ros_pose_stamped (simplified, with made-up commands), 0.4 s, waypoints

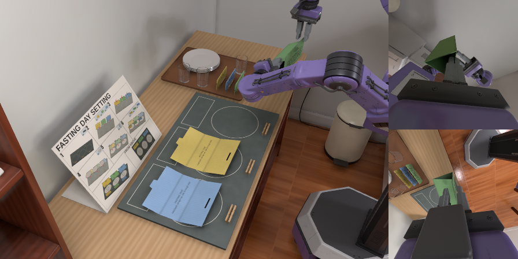R 462 9 355, -3 -1 -100, -100 0 3, 20. L 486 168 315, 0 -100 -3, 52 -3 85, 0. Base. Camera 79 1317 1094, 41 -60 -69, -83 -56 0
right_pose: {position: {x: 0.4618, y: 0.0089, z: 0.3551}, orientation: {x: 0.707, y: -0.707, z: -0.009, w: 0.015}}
right_gripper: {position: 0.0204}
left_pose: {position: {x: 0.4865, y: 0.1676, z: 0.3151}, orientation: {x: 0.691, y: 0.196, z: -0.187, w: 0.670}}
left_gripper: {position: 0.0003}
base: {forward: 0.0000, left: 0.0000, turn_left: 0.000}

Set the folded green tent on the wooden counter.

right_pose: {position: {x: 0.4604, y: 0.0409, z: 0.3672}, orientation: {x: 0.710, y: -0.703, z: 0.026, w: -0.033}}
right_gripper: {position: 0.0344}
left_pose: {position: {x: 0.4799, y: 0.1677, z: 0.3073}, orientation: {x: 0.654, y: 0.298, z: -0.282, w: 0.635}}
left_gripper: {position: 0.0001}
